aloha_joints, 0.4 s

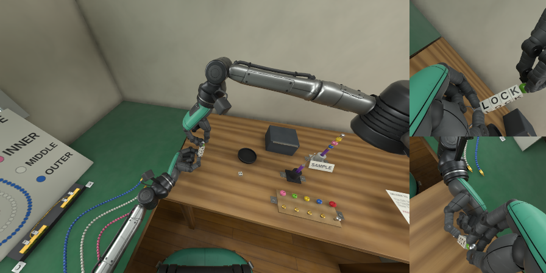R joints 97 27 -86 95 99 -76 -28, 453 7 944, 2 -29 -96, -10 95 -29, 2, tips 14 38 124, 24 56 125, 6 53 125, -11 43 56, -22 41 51. L joints -10 13 -16 112 93 -19 5, 452 13 858, 26 -97 0, -97 -26 0, 0, tips 17 -36 106, 19 -56 108, 7 -44 67, -10 -42 59, -22 -41 54. Torso joints 230. Base. Head 0 38. Camera 147 0 1281, 69 0 -72, 0 -100 0
[-0.172, 0.229, -0.277, 1.960, 1.622, -0.323, 0.080, 0.00, 0.017, -0.036, 0.106, 0.019, -0.056, 0.108, 0.007, -0.044, 0.067, -0.010, -0.042, 0.059, -0.022, -0.041, 0.054, 1.687, 0.469, -1.501, 1.657, 1.728, -1.329, -0.496, 0.02, 0.014, 0.038, 0.124, 0.024, 0.056, 0.125, 0.006, 0.053, 0.125, -0.011, 0.043, 0.056, -0.022, 0.041, 0.051, 0.230, 0.000, 0.000, 0.000, 0.001, 0.663]

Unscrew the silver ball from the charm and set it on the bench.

[-0.173, 0.226, -0.275, 1.955, 1.628, -0.326, 0.072, 0.00, 0.018, -0.039, 0.104, 0.019, -0.053, 0.106, 0.007, -0.044, 0.067, -0.010, -0.042, 0.059, -0.021, -0.041, 0.054, 1.656, 0.421, -1.463, 1.622, 1.801, -1.489, -1.347, 0.00, 0.016, 0.047, 0.121, 0.023, 0.050, 0.123, 0.006, 0.051, 0.124, -0.011, 0.043, 0.055, -0.022, 0.042, 0.052, 0.231, 0.000, 0.000, 0.000, 0.002, 0.663]
